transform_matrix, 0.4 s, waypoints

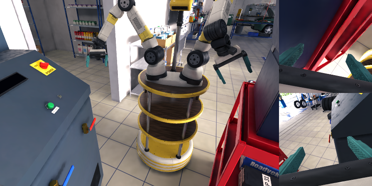R 306 -513 1066, 89 32 -34, 33 -94 -2, 110. L 398 300 1111, -10 60 -80, 0 -80 -60, 110. Camera 1187 -22 1405, -85 -19 -50, -22 97 1
right matrix: 0.325 0.329 0.887 0.306 0.093 -0.944 0.316 -0.513 0.941 -0.020 -0.337 1.066; gripper: 0.110
left matrix: 0.995 -0.004 -0.101 0.398 0.057 -0.801 0.596 0.300 -0.083 -0.599 -0.796 1.111; gripper: 0.110

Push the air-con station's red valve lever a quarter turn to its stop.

right matrix: 0.325 0.330 0.887 0.306 0.094 -0.944 0.316 -0.513 0.941 -0.019 -0.337 1.066
left matrix: 0.994 -0.009 -0.107 0.395 0.056 -0.806 0.589 0.306 -0.092 -0.591 -0.801 1.104; gripper: 0.070
